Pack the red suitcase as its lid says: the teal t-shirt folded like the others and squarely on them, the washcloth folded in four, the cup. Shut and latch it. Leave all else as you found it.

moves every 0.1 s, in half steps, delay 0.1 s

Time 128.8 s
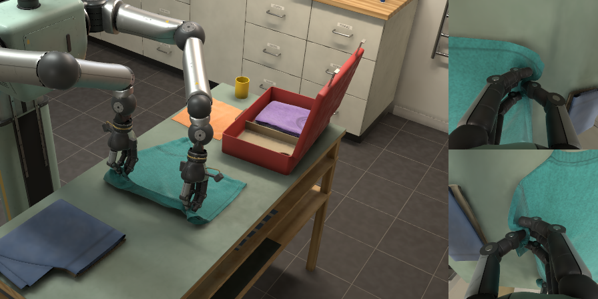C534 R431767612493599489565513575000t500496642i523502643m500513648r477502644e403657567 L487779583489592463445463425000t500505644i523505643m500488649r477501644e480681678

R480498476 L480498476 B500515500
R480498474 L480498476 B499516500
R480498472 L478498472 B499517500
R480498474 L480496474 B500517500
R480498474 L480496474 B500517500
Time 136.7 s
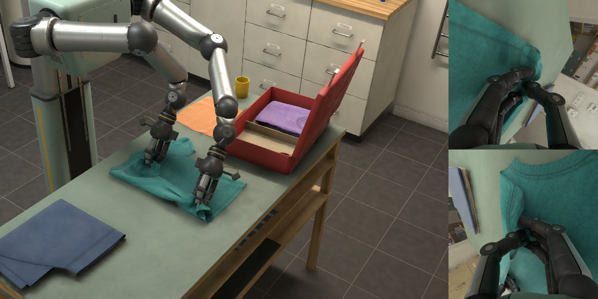C534 R450779639465579449529561574000t500496642i523502643m500513648r477502644e445667640 L494781592468566432489426434000t500505644i523505643m500488649r477501644e499705711

R500508504 L498498500
R500508504
R500506502
R498506502
R498504502
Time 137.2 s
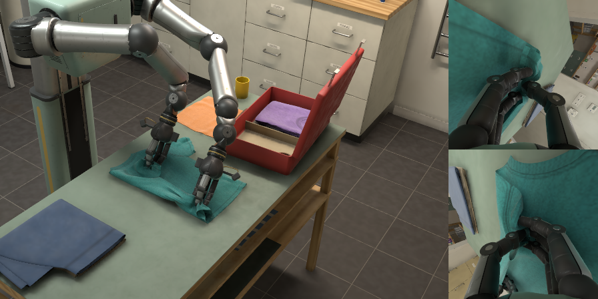C534 R450781640465579449529561574000t500496642i523502643m500513648r477502644e445669641 L494781592468566432489426434000t500505644i523505643m500488649r477501644e499705711

hold
R496498500i500500501r500499500 L498496500r500501499
R496496498t500504498i500502501m500490496r500502500 L498496498t500492495i500496501m500511495r500498500
R496496496t500497501i500506502m500494497r500505502 L498494496t500498499i500492503m500508497r500495502
R496496496t500489503i500511503m500500499r500512503 L496492496t500506501i500486504m500503498r500490503
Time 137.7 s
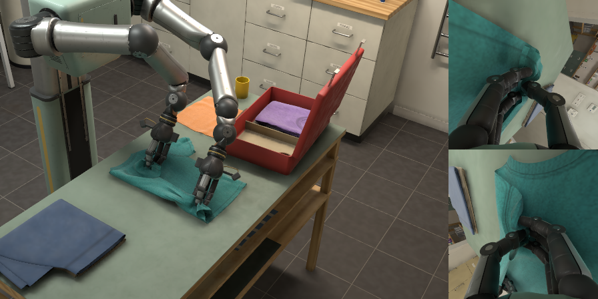C534 R450781640465579449529561574000t500495642i523504644m500513648r477503644e445669641 L494781592468566432489426434000t500505644i523502644m500488648r477499645e499704710

R496494494t500492503i500507503m500498499r500507503 L496492496t500504501i500490503m500505498r500494502
R496492494t500489502i500507501m500502499r500507501 L496492496t500507501i500491501m500502498r500492501
R496494494t500495501i500503500m500501499r500502500 L496494496t500504500i500497500m500503498r500498500
R496496496t500495500i500505500m500504500r500505500 L498494496t500507500i500495500m500499498r500496500
Rt500494500i500507500m500507500r500507500 Lt500507500i500493500m500494500r500494500
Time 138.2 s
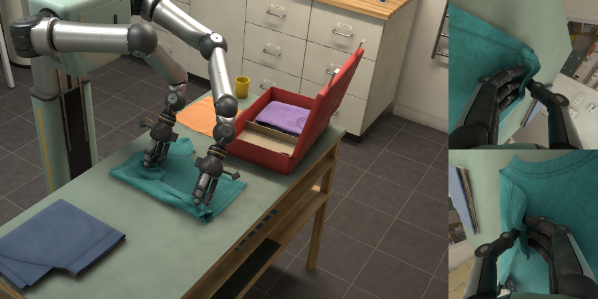C534 R450780638465579449530561574010t500485645i523513646m500513646r477512646e445668639 L493780591468566432489426434003t500512645i523491646m500491646r477490647e499704710

R498498502502500498500 L500498502502500498500t500508500i500490500m500490501r500491500
R502498506504500496500m500504500 L500500508504500494500
R504498512508500494500 L502498512508502492500
R508500518510502492500 L506500516512502490500
R510500522514502490500 L510498518514502486500
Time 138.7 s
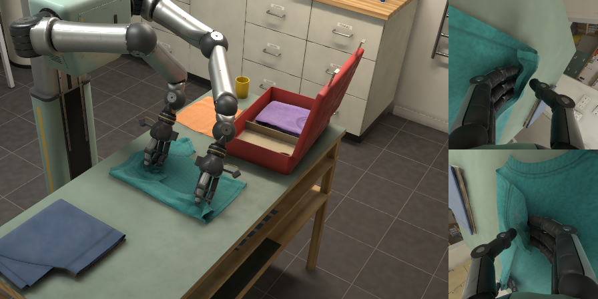C534 R451780640468582453532557576022t500479645i523519646m500519646r477519646e445667637 L495780593471570435486429431021t500520645i523481647m500482647r477482647e499702709

R512500524516502488500 L512500520518502484500
R512500524516502488500 L512500522518504484500
R512500524516502488500 L510498522518504484500
R512500524514502488500 L512498520516504484500
R512498520514502488500 L510496518514504486500
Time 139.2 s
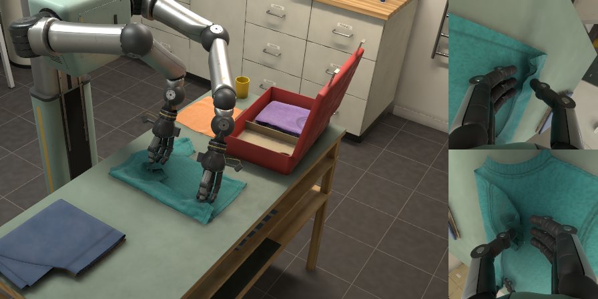C534 R455781648477591466539540583022t500479645i523519646m500519646r477519646e442664629 L499780599481584449474445421022t500521645i523481647m500481647r477481647e500693705

R510494518514504490500 L510494518514504488500
R508488514512504490500 L510488518512504488500
R508480516510504490500 L510484518512506488500
R508476516510504490500e488478478 L510478516512506488500
R506472516512504492500e486476476 L510476516510506488500
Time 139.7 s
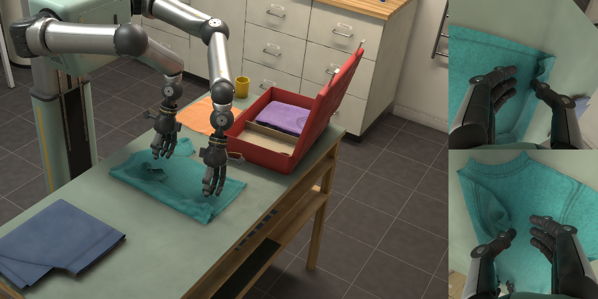C534 R459777652485596477545527585022t500479645i523519646m500519646r477519646e439660622 L502777603489591459464458416022t500521645i523481647m500481647r477481647e499686702

R506472512512504492500 L510476516510506490500
R504482508 L506484510
R500494502502502498500 L500494502502502498500
hold
hold
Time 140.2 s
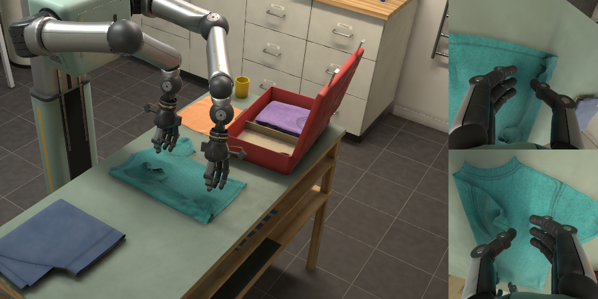C534 R460773654488598483548521585022t500479645i523519646m500519646r477519646e437657619 L504774605492593464460464416022t500521645i523481647m500481647r477481647e499682701

R490498490 L504494512502500498500
R480496476502500498500t500499500i500501500m500501500r500501500 L510490522504500498500t500501500m500499500r500499500
R476496466504502498500 L516488530506502498500
R474496462504502498500m500502500r500502500 L516488532506504498500i500499500m500498500r500498500
R474494460504502496500t500499500i500501500m500501500 L516488536506504496500t500501500
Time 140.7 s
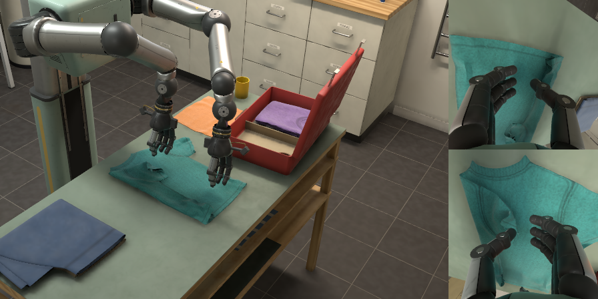C534 R455773647489598485549518585023t500479645i523520646m500520646r477520646e432656610 L507772611493594467458467415023t500521645i523481647m500480647r477480647e501679704

R474494458504502496500t500498500i500502500m500502500r500502500 L516488540508504496500t500501500i500498500
R476494454504502496500e462488452 L516486544508506496500t500502500m500499500r500499500
R478496454506502496500t500498500e462486458 L512488546508506496500
R484496458506502496500t500498500i500502500m500502500r500501500e462492458 L512490546510508496500t500502500i500498500m500498500r500498500
R490496462506502496500r500502500e464500460 L508492546510508496500i500499500r500499500
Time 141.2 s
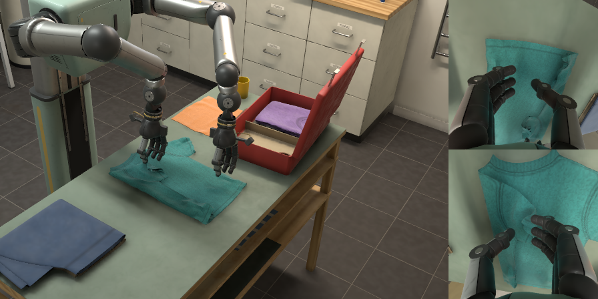C534 R450772636493599489551513585027t500477645i523522646m500522646r477522646e424653600 L511770622495596474453474415026t500523645i523479647m500479647r477479647e504676709

R500498462504502498500t500497500i500503500m500503500r500503500 L502496550510510496500t500503500i500497500m500497500r500497500
R512498460504502496500t500498500i500501500m500502500r500502500 L496496554510512496500t500501500i500499500m500499500r500499500
R526498454506502496500t500496500i500504500m500504500r500504500 L486498560510514496500t500504500i500496500m500496500r500496500
R540498448506504494500t500498500i500502500m500501500r500502500 L476498568510516498500t500501500i500499500m500499500r500499500
R552500444504504494500t500496500i500505500m500504500r500504500e484520480 L466498570510518498500t500504500i500496500m500496500r500496500
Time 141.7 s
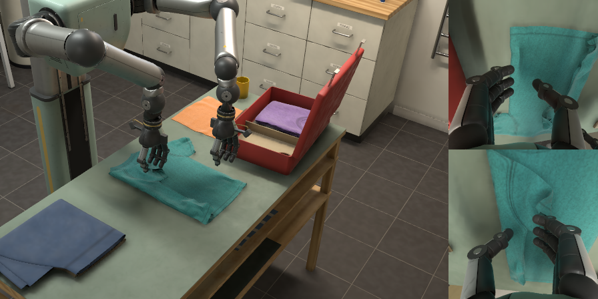C534 R454772624496600494553507584034t500473645i523525647m500525647r477525647e415653591 L510769636496598483443484419033t500526645i523476647m500476647r477476647e507671716

R560500442504502496500t500498500i500501500m500501500r500501500e494516490 L458498568510520498500t500501500i500499500m500499500r500499500
R562500446504502496500t500496500i500504500m500504500r500504500e502520496 L452500560510520498500t500504500i500496500m500496500r500496500
R562498454e506530496 L450498552508518496500t500504500i500496500m500496500r500496500
R560500466500502496500i500502500 L446500542506518496500
R562502476500502496500r500501500 L446502538506518498500
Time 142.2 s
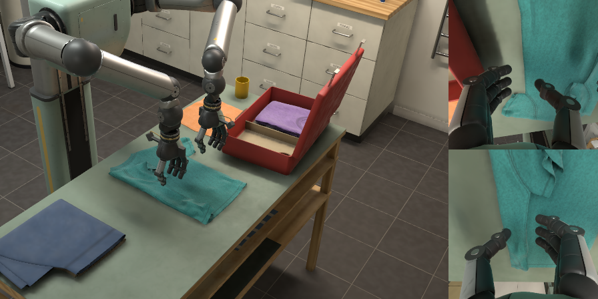C534 R471772610500600498555502583042t500469645i523530647m500529647r477529647e413658588 L499769652497600491429492430041t500530645i523471647m500471647r477471647e510667724

R568502488 L448506536506516498500
R570504498500500496500 L450506532506516498500
R572506506 L448508530506516498500
R572504510498502496500 L448510528504516498500
R570504516 L452510524504514498500
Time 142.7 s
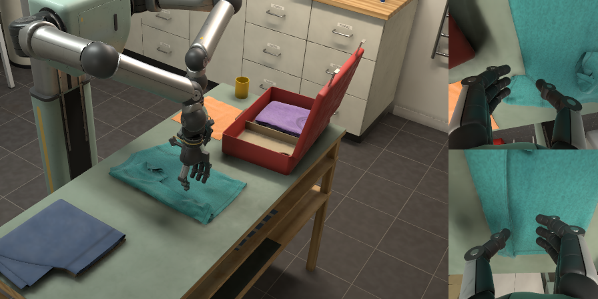C534 R492773608502600498556500583044t500469645i523530647m500530647r477530647e426665598 L483772662499600497418497443044t500531645i523470647m500470647r477470647e510667724

R568504520 L454510520504512498500
R564504520 L456510518502512500500
R558504520498500496500 L460510516502512500500
R550504520 L466508512502510500500
R540502516e530540556 L470506508502508500500
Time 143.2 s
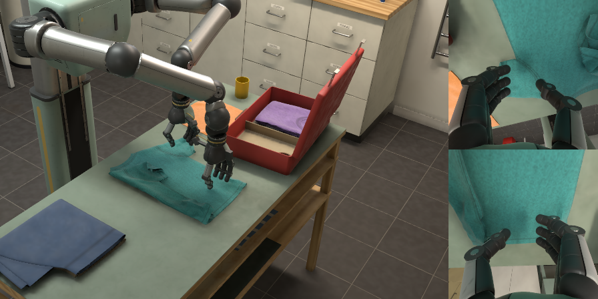C534 R508775613503600497556500583044t500469645i523530647m500530647r477530647e436671612 L474775666500600499413499451044t500531645i523470647m500470647r477470647e509669721

R520502508e516530536 L480502504
R504500504e508516514
L498498500
hold
hold
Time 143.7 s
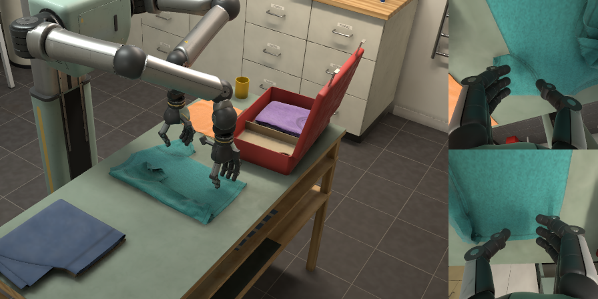C534 R513775614504600497556500583044t500469645i523530647m500530647r477530647e439676619 L471775667500600500411500454044t500531645i523470647m500470647r477470647e508670719

R496498500
hold
R494498500
hold
hold
hold
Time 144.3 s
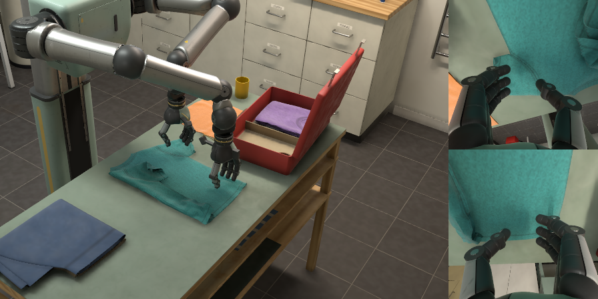C534 R512775614504600497556500583044t500469645i523530647m500530647r477530647e439675618 L471775667500600500411500454044t500531645i523470647m500470647r477470647e508670719

B500504500
B500516501
B500531501
L504500508498500500500 B500538502
B500535502
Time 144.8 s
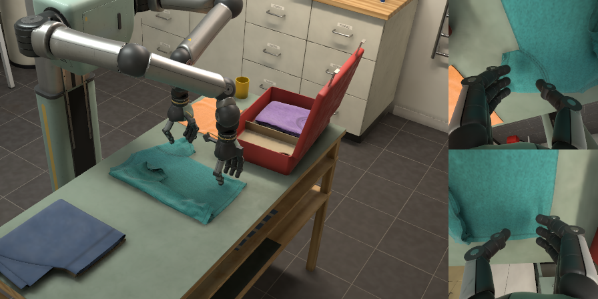C534 R517775621504600497556500583044t500468645i523530647m500530647r477530647e443675624 L475775673500600500411500454044t500531645i523470647m500470647r477470647e512670725

B500524502
hold
L488496488
hold
hold
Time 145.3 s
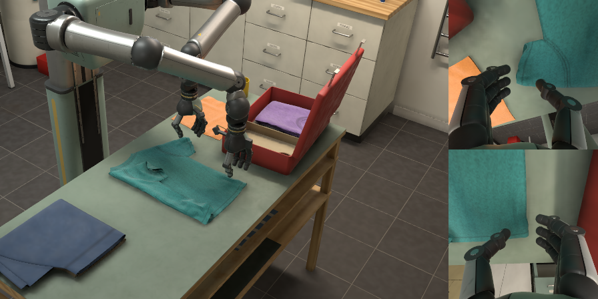C534 R522775628504600497556500583044t500468645i523530647m500530647r477530647e449675632 L480775680500600500412500453044t500531645i523470647m500470647r477470647e517670733

hold
hold
hold
hold
hold
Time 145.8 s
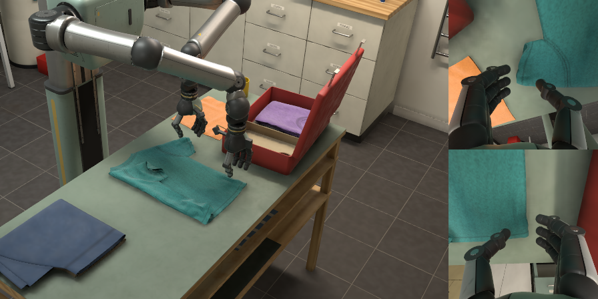C534 R523775629504600497556500583044t500468645i523530647m500530647r477530647e449675633 L481775681500600500412500453044t500531645i523470647m500470647r477470647e518670734

hold
R496504500 L496504498500502500500
R494510500 L496512494500504500500
R492516500502502500500 L496518492500506500500
R494518498 L494518492
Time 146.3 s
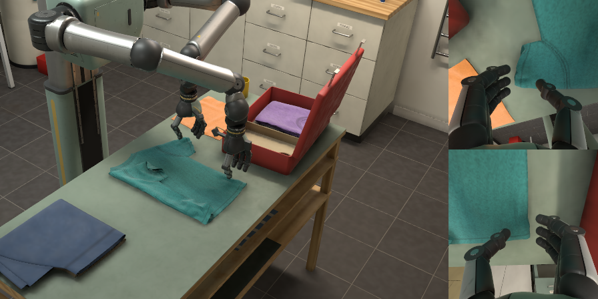C534 R522777629504600497556500583044t500468645i523530647m500530647r477530647e449676632 L480777680500600500411500455044t500531645i523470647m500470647r477470647e517670733

R494520498502500502500 L494520496500502498500
R494520500 L496522498500502498500
R496518502 L498520500
R498518500e506534518 L498520500
R496518502 L498518500
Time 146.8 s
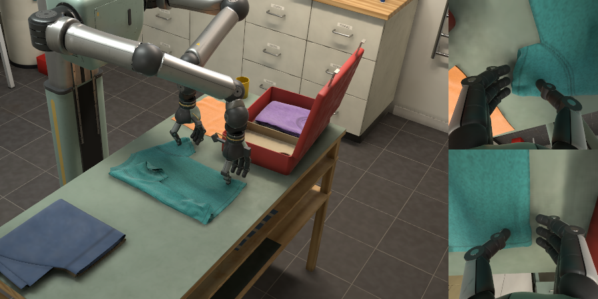C534 R522783628503600498556500583044t500468645i523530647m500530647r477530647e450683635 L480784679500600500410500457044t500531645i523470647m500470647r477470647e516675730

R494514502 L498514500
R496506500500500500500 L498508500
Rt500502500i500498500m500498500r500498500 L498504502t500499500i500502500m500502500r500502500
R494506500t500503500i500499500 L496504500t500497499m500503499r500502499
R494506498t500507498i500496499m500496499r500497499 Lt500493499i500504499m500505499r500505499
